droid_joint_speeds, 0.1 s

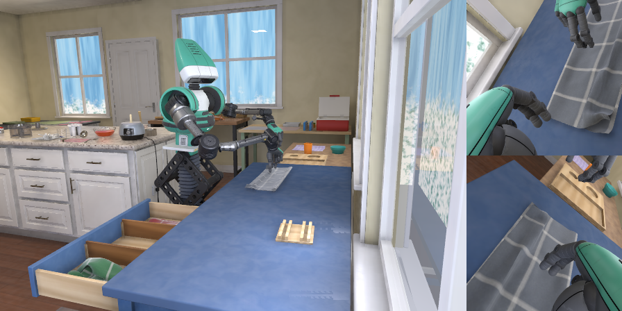R joints 48 25 -53 86 77 -72 -47, 465 1 880, -2 2 -100, 0 100 2, 72, tips 15 3 124, 24 90 125, 6 91 125, -10 40 66, -22 39 59. L joints 4 75 -7 122 78 -55 -8, 419 269 955, 0 0 -100, -77 64 0, 49, tips 15 -15 125, 23 -79 125, 6 -79 125, -10 -41 66, -22 -39 60. Torso joints 306. Base. Camera 863 -1789 1329, -32 93 -20, 95 32 -3

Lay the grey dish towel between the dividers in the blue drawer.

[0.00, 0.00, 0.00, 0.00, 0.00, 0.00, 0.00, 0.24, 0.000, 0.000, 0.000, 0.000, 0.000, 0.000, 0.000, 0.000, 0.000, 0.000, 0.000, 0.000, 0.000, 0.000, 0.000, 0.00, 0.00, 0.00, 0.00, 0.00, 0.00, 0.00, 0.49, 0.000, 0.000, 0.000, 0.000, 0.000, 0.000, 0.000, 0.000, 0.000, 0.000, 0.000, 0.000, 0.000, 0.000, 0.000, 0.000, 0.000, 0.000, 0.00]
